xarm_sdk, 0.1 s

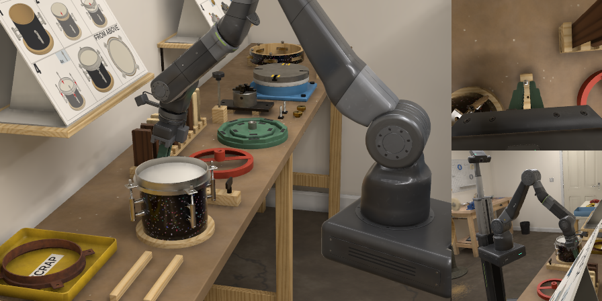R 636 118 931, 24 10 -97, 38 -93 0, 10. Base. Camera -594 1350 1618, 60 -72 -36, -78 -63 -3
arm.set_servo_cartesian([635.6, 117.6, 930.5, 179.8, -15.2, 22.2])
arm.set_gripper_position(80)
base.move(0.0, 0.0, 0.0)

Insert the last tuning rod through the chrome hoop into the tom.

arm.set_servo_cartesian([635.5, 117.9, 927.3, 179.8, -15.2, 22.1])
